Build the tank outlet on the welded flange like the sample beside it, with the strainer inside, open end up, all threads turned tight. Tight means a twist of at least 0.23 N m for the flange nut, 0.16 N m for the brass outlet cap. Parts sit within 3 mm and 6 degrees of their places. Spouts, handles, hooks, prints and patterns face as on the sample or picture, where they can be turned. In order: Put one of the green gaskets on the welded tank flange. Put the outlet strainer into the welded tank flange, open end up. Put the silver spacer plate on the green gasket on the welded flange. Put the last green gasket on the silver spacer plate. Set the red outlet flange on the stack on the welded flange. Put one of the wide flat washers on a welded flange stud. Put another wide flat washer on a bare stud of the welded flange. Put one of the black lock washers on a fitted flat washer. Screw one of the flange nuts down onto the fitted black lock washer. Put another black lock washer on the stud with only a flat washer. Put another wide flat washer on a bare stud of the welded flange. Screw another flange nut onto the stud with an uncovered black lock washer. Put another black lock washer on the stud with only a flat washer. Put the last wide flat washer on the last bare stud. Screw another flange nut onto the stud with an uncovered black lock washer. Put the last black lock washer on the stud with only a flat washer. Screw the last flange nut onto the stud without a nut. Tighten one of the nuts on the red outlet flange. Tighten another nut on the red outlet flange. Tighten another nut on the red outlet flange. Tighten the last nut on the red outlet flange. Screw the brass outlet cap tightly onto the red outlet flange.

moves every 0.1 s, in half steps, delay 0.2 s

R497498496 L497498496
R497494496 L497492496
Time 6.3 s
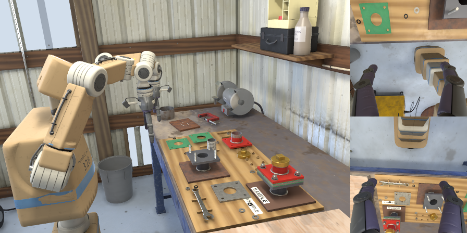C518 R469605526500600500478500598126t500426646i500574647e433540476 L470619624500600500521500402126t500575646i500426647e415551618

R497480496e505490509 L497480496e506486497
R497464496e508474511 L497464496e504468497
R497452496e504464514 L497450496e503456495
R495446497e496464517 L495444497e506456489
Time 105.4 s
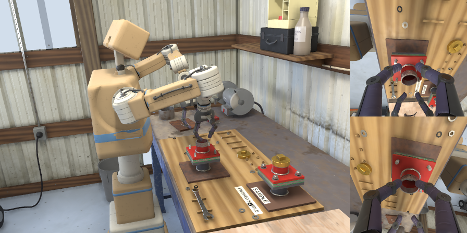C518 R527632574501598522406509468026t500478646i500521647e524554507 L516629608512598485595493530027t500522646i500479647e491547667

R494496513494502499500e494482529 L466462584507504505500e460466560
R496510515e500498526 L459482607507506507500e451472576
R497516510 L456498616507506507500e449488578
R497512505498500500500 L453504618509506509500
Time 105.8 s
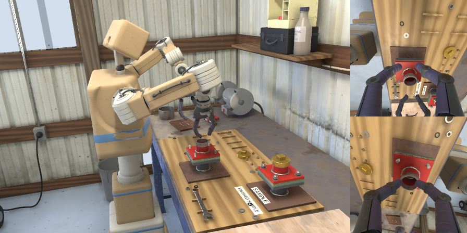C518 R527631576502598519405508468026t500478646i500521647e523550510 L510622623510599488596494528027t500522646i500479647e482540679

L454504614511504508500e442498573
L456504612511504506500e436492562
L455504608509506507500e436498558
L459504595509504507500e444498545
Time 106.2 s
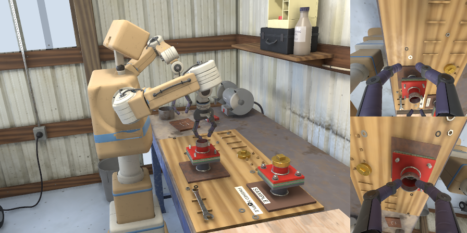C518 R526633577502598518405508468026t500478646i500521647e523551512 L501623648504600494597497524027t500522646i500479647e469539696

L469502579507502505500e454498531
L478500556507502503500e469502521
L483500537e482504513
L490498516504502501500
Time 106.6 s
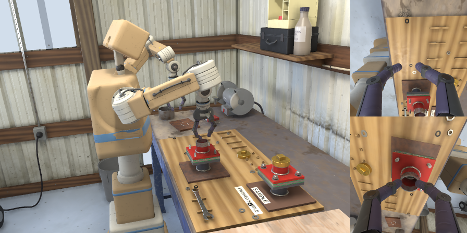C518 R526633577502598518405508468026t500478646i500521647e523551512 L494624666501600498598499521027t500522646i500479647e457539705

L497498505
L498498498
hold
hold
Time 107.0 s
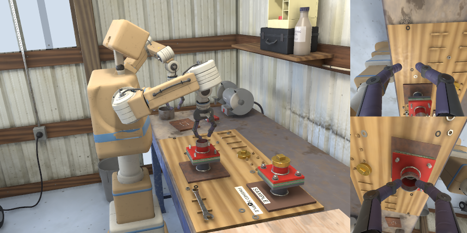C518 R526633577502598518405508468026t500478646i500521647e523551512 L493625668500600500598500521027t500522646i500479647e456539705

hold
R499498496 L499496494
L501496494
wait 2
L497498496
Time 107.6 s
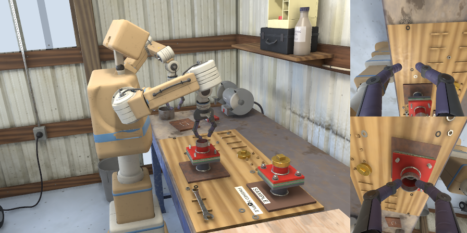C518 R527633577502598518405508468026t500478646i500521647e523551512 L493624668500600500598500521027t500522646i500479647e457539705

hold
Rt500498501i500502501
Rt500486504i500514504
Rt500468504i500532504
Rt500458501i500543501
Rt500461496i500540496
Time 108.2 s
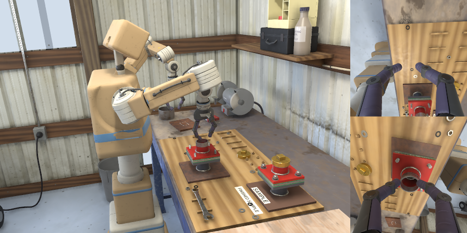C518 R527633577502598518405508468052t500465650i500533650e523551512 L493624668500600500598500521027t500522646i500479647e457539705

Ri500526495
Rt500488496
hold
hold
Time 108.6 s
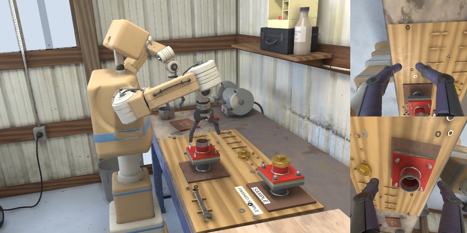C518 R527633577502598518405508468126t500427646i500572647e523551512 L493624668500600500598500521027t500522646i500479647e457539705

R504502485t500505501i500495500
R510510470t500515501i500488500
R515518453498500498500t500513500
R522522440496500499500t500510499i500490499
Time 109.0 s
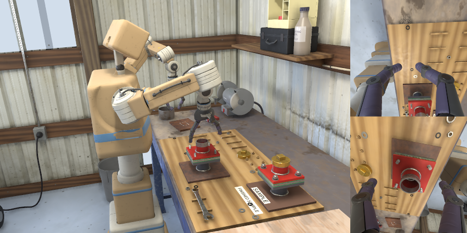C518 R528634574502598518405508468121t500431647i500568647e524552509 L493624668500600500598500521027t500522646i500479647e457539705

R526526429496498501500t500506499i500490499
R531532421496498501500t500505500i500489500
R530532419494498501500t500505500i500488500
R530532419t500506500i500487498
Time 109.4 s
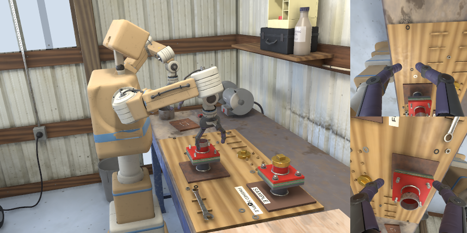C518 R534640560502599516406507467095t500443646i500555646e523556498 L493624668500600500598500521027t500522646i500479647e457539705

R530532419494500499500t500507500i500488494
R532534418494500499500t500508500i500487488
R531532421t500508499i500488486e489516465
R531532421496498501500t500508496i500489489
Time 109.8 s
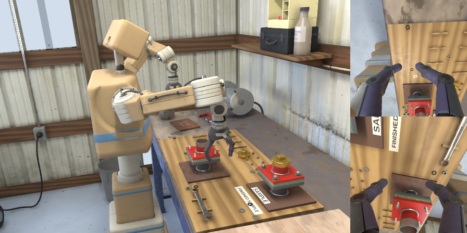C518 R541648543501599512406505466072t500450646i500539641e521560487 L493624668500600500598500521027t500522646i500479647e457539705

R529530423494498499500t500508493i500491495
R529532423494500499500t500509490i500497499
R531532421494500499500t500512488i500497500
R533532420494498499500t500510491
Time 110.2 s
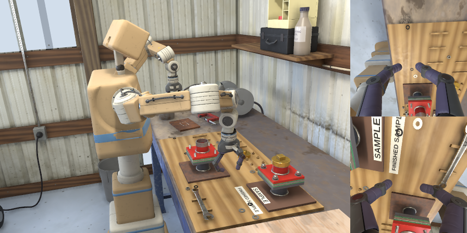C518 R548655526501600509406504465049t500461639i500527631e519564479 L493624668500600500598500521027t500522646i500479647e457539705

R531530423t500508494
R529532423496500499500t500503500i500498499
R531532423494500499500t500498504i500492497
R529530425494498499500t500494503i500499500
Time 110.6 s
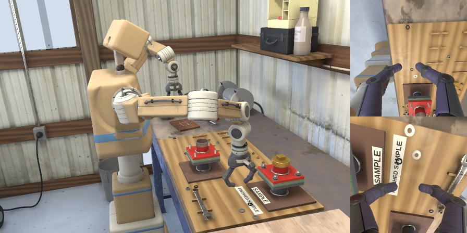C518 R555663509500600506407502464037t500472630i500526631e517568475 L493624668500600500598500521027t500522646i500479647e457539705

R528526429494498499500t500503498
R523526436
R519524451496500499500t500505497
R513524464i500501500
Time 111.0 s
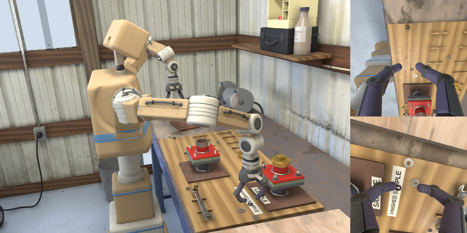C518 R561669494500600502407501463035t500472631i500524631e517572475 L493624667500600500598500521027t500522646i500479647e457539705

R507520481
R501516494
R498508500
hold
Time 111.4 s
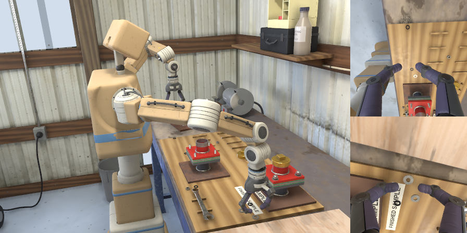C518 R564675488500600501407500463035t500474630i500525631e518575476 L493624667500600500598500521027t500522646i500479647e457539705

hold
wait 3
R496496503
hold
hold
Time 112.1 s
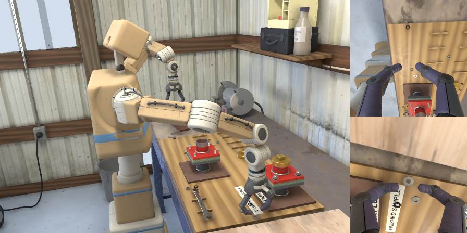C518 R564675488500600501407501463035t500474630i500525631e518576476 L493624667500600500598500521027t500522646i500479647e457539705

hold
R496512503498500500500
R497526505
R497528505
R498522502
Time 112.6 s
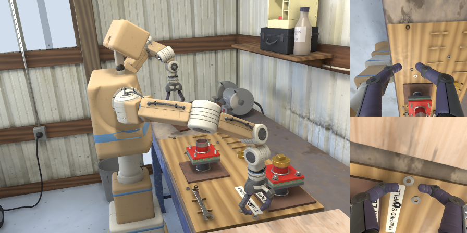C518 R564677489500600500407500463035t500474630i500525631e519578477 L493624667500600500598500521027t500522646i500479647e457539705

R496512501
hold
hold
hold
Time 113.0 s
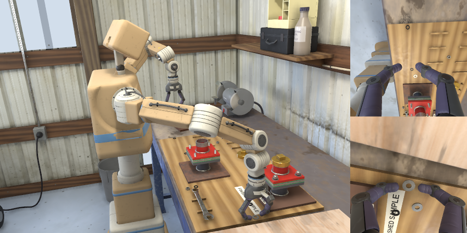C518 R564681489500600500407500463035t500474630i500525630e519580478 L493624667500600500598500521027t500522646i500479647e457539705

Rt500505500i500495500
R498498500
hold
Rt500503500i500495500
R496500501i500495500
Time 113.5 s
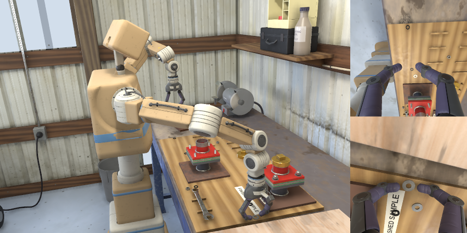C518 R564681489500600500407500463027t500478630i500521630e519580478 L493624667500600500598500521027t500522646i500479647e457539705

Rt500502500i500495500
R496498501t500503500i500495500
Rt500503500i500496500
Rt500499500i500500501
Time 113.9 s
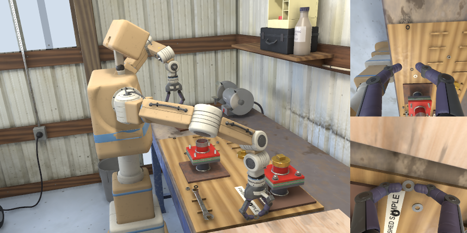C518 R564682489500600500407500463019t500480630i500516630e519580478 L493624668500600500598500521027t500522646i500479647e457539705

Rt500501499i500497498
Rt500503498i500494497
Rt500503499i500496498
Rt500504499i500494498
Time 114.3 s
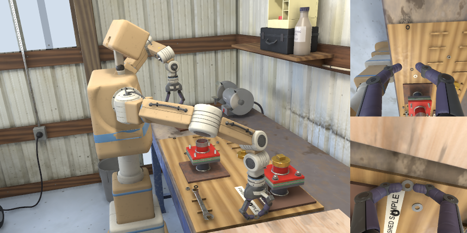C518 R564682489500600500407500463018t500480630i500515630e519580478 L493624668500600500598500521027t500522646i500479647e457539705

Rt500505498i500493497
Ri500492497
Rt500506498i500491496
hold
R498496500
hold
R498492500
R496488501e500502500
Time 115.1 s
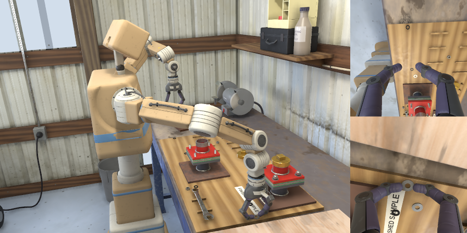C518 R564681489500600500407500463018t500481630i500515631e519580478 L493624668500600500598500521027t500522646i500479647e457539705

R495478507500498500500e500500498
R490466518500494500500
R482458545500490500500
R473454579500484502500
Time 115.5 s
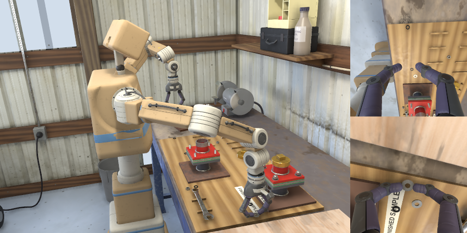C518 R563677491500600500408500461018t500481631i500515631e518578477 L493624667500600500598500521027t500522646i500479647e457539705

R467452602500480502500
R464450612500478500500
R464452612500476500500e521466547
R462450613500476502500e523464561
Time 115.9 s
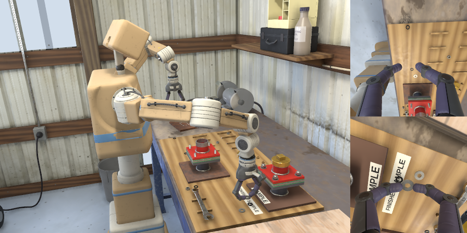C518 R557668510500600500414500449018t500481631i500515631e520573480 L493624668500600500598500521027t500522646i500479647e457539705

R462452611500478502500
R464452610500478502500
R464450612500476502500
R464452610500478502500e511462587
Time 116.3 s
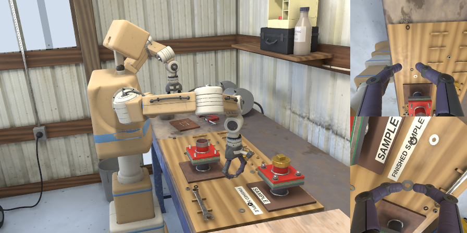C518 R550658535500600499424500435018t500481631i500515631e524566493 L493624668500600500598500521027t500522646i500479647e457539705

R462452611502478502500e504456594
R463452608502478500500e496456596
R466454600500478500500e491466590
R472462583500482500500e487476579
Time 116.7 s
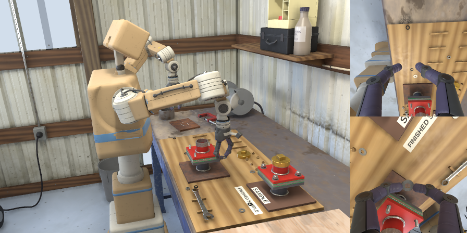C518 R542648559500600500436500423018t500481631i500515631e525557512 L493624668500600500598500521027t500522646i500479647e457539705

R479474564502486502500
R484484543502490502500
R491492522
hold
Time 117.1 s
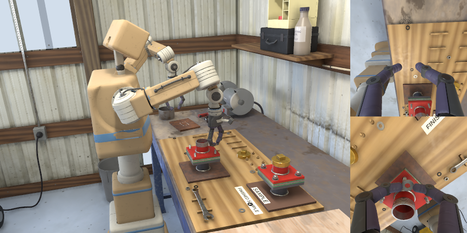C518 R538642574499600499445499417018t500481631i500515631e523553525 L493625668500600500598500521027t500522646i500479647e457539705

R498498498
hold
hold
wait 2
R499498494
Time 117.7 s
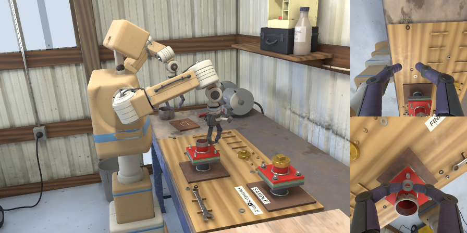C518 R537642575499600500445499416018t500481631i500515631e523553526 L493624668500600500598500521027t500522646i500479647e457539705

hold
R497498494
R497498496
hold
hold
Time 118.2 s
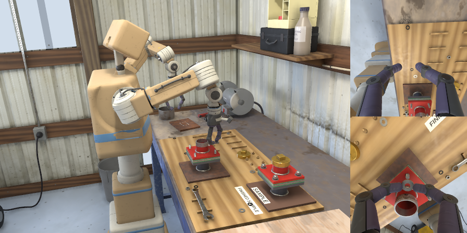C518 R537642574499600500445499416018t500481631i500515631e523553526 L493624668500600500598500521027t500522646i500479647e457539705

R497506496
R500516498
R500524498
R498528498
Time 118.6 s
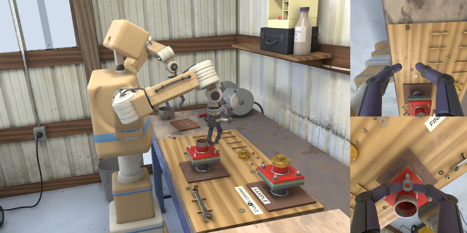C518 R538644574499600500445499416018t500481631i500515631e523554526 L493624668500600500598500521027t500522646i500479647e457539705

R497526496
R497522496
R497518496
R498516498
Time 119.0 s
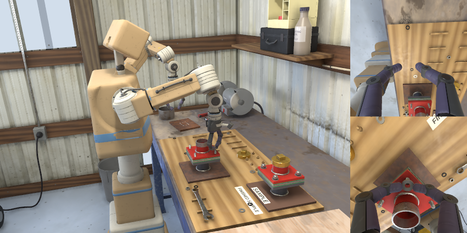C518 R538650574499600500445499416018t500481631i500515631e524558527 L493624668500600500598500521027t500522646i500479647e457539705

R498514498
R498512498
R497510496
R497508496
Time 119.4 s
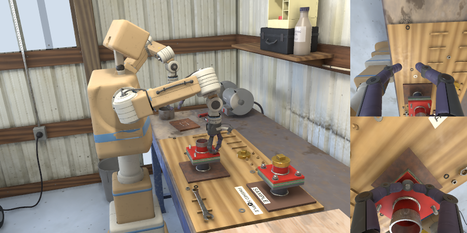C518 R538654575499600500445499416018t500481631i500515631e524561527 L493624668500600500598500521027t500522646i500479647e457539705

R497504496
hold
hold
Rt500505497i500493497
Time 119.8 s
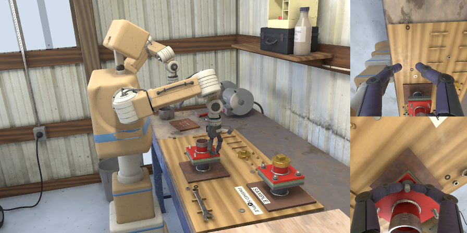C518 R538655574499600500445499416018t500481631i500515631e525562527 L493624668500600500598500521027t500522646i500479647e457539705

Rt500502499i500497499
Rt500499500i500501500
Rt500497500i500503500
Rt500494501i500506500
Rt500493500i500510500
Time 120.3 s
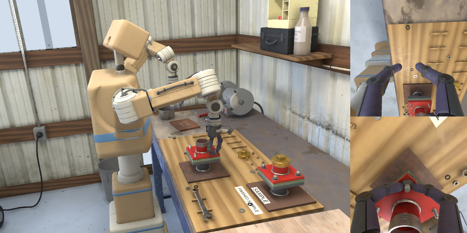C518 R538655574499600500445499416019t500480630i500516631e525561527 L493624668500600500598500521027t500522646i500479647e457539705

hold
Rt500498499
hold
hold
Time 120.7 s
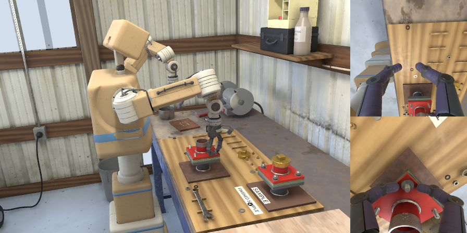C518 R538655574499600500445499416035t500474630i500525631e525561527 L493624668500600500598500521027t500522646i500479647e457539705

hold
R499482492
R502466484500502500500
R507468452500512500500
R516480417500526500500
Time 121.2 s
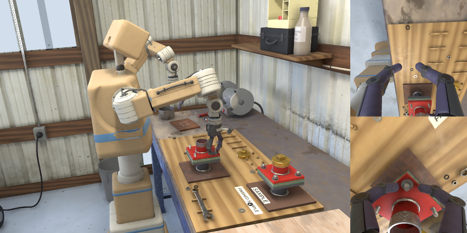C518 R538652573499600500445499417035t500474630i500525631e524559526 L493624668500600500598500521027t500522646i500479647e457539705

R519498398500530500500
R520512392500530500500
R520524390500532500500
R519532394500532500500e493518422
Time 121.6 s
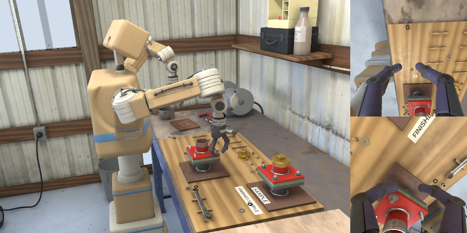C518 R542651553500600500429500430035t500474630i500525631e525559507 L493624668500600500598500521027t500522646i500479647e457539705

R518538392498532498500
R519538398500530498500
R521538396500532500500
R521538396500532500500
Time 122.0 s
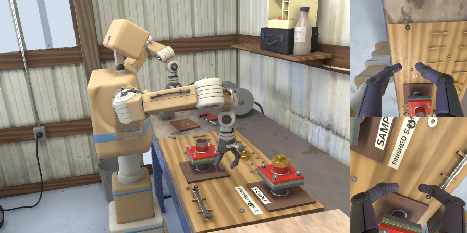C518 R547659531500600500415500448035t500474630i500525631e523564490 L493624668500600500598500521027t500522646i500479647e457539705

R520538400498530498500
R516536405498528498500
R514532419500526498500
R510530434500522500500
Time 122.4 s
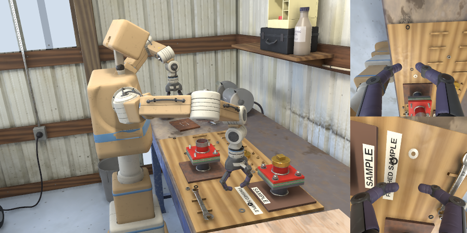C518 R552668510500600500405500469035t500474630i500525631e518570477 L493624667500600500598500521027t500522646i500479647e457539705

R506526461500512498500
R501524482498506498500
R499514496
hold
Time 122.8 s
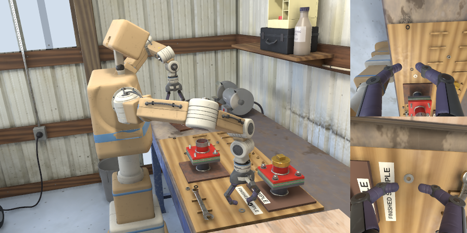C518 R554674500500600500402500479035t500474630i500525631e516574474 L493624667500600500598500521027t500522646i500479647e457539705

hold
hold
hold
hold
R498496502
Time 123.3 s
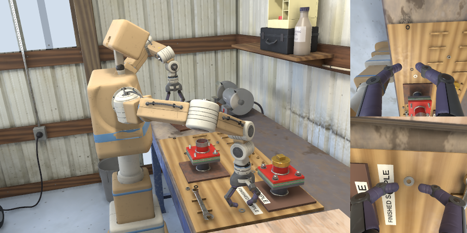C518 R554675500500600499402500480035t500474630i500525631e517574474 L493624667500600500598500521027t500522646i500479647e457539705

R497496505
R497496505
hold
hold
R496512501502500500500
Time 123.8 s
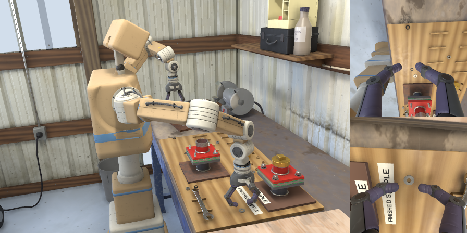C518 R554675500500600499402500480035t500474630i500525631e517574474 L493624668500600500598500521027t500522646i500479647e457539705

R496526501
R498530500
R498522500
R496512501
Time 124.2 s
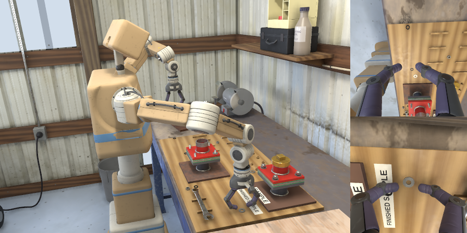C518 R553680500500600500402500480035t500474630i500525631e517577475 L493624667500600500598500521027t500522646i500479647e457539705

hold
hold
hold
Rt500506500i500495500
hold
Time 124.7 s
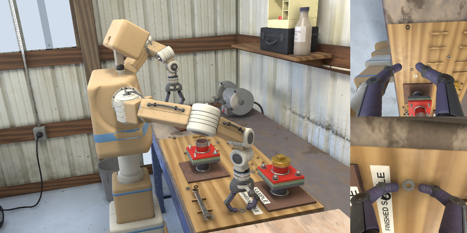C518 R553681500500600500402500480035t500474630i500525630e517578475 L493624668500600500598500521027t500522646i500479647e457539705

hold
Ri500495500
Rt500501500i500495500
R498498500t500502500
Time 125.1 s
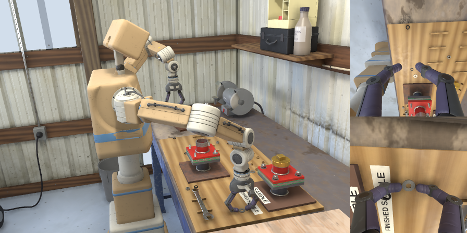C518 R553682500500600500402500480024t500480630i500520630e517578475 L493624667500600500598500521027t500522646i500479647e457539705

Rt500503500i500495500
R498500500t500503500i500495500
Rt500504500
Rt500500499i500498499
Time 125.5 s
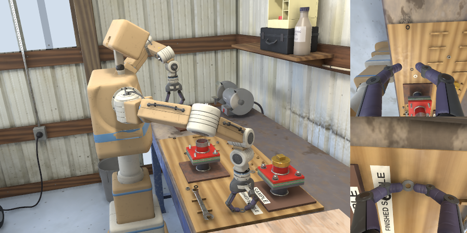C518 R553682500500600500402500480018t500482630i500516630e517578475 L493624668500600500598500521027t500522646i500479647e457539705

Rt500502498i500495497
R498498500
Rt500503499i500494498
Rt500504499
hold
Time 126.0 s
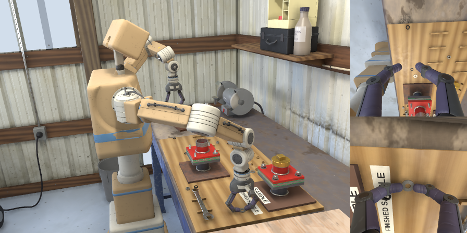C518 R553682500500600500402500480017t500481629i500515630e517578475 L493624668500600500598500521027t500522646i500479647e457539705

Rt500505498i500493497
Rt500506497i500492496
R498496500
hold
R496492501
R496486499
R495478505500502500500
R490468514500506500500
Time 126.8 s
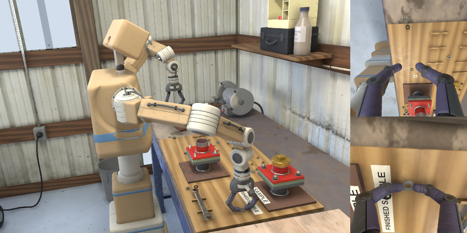C518 R553680500500600500402500480017t500482630i500515630e517577475 L493624667500600500598500521027t500522646i500479647e457539705

R479458535500512500500
R463454564500520502500
R452452584500526502500
R445452591500530500500
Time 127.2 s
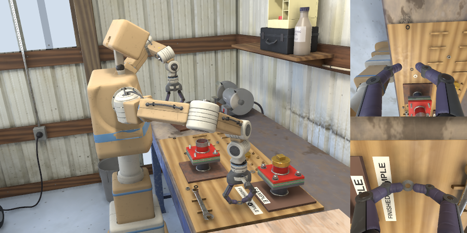C518 R549673508500600500401500488017t500482630i500515630e517574475 L493624667500600500598500521027t500522646i500479647e457539705

R445452593500530500500
R445450595500530502500e524478555
R445450595500532502500e526464567
R443450593500532502500e523456575
